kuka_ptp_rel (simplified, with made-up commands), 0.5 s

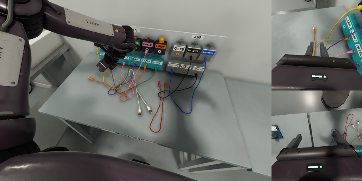R joints 12 146 5 111 -84 58 111, 344 -384 381, 0 0 -100, 0 100 0, 110. L joints 120 21 -138 89 -82 -1 41, 568 326 150, 19 61 -77, 95 -30 0, 23. Torso joints 739. Base. Head 14 52. Camera 128 17 583, 60 15 -79, 24 -97 0

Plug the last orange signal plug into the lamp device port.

R: PTP_REL {A1 0.08, A2 -0.05, A3 -0.05, A4 0.07, A5 0.00, A6 -0.04, A7 0.00}
L: PTP_REL {A1 -0.64, A2 -0.99, A3 -3.06, A4 -4.20, A5 -0.49, A6 4.09, A7 2.44}
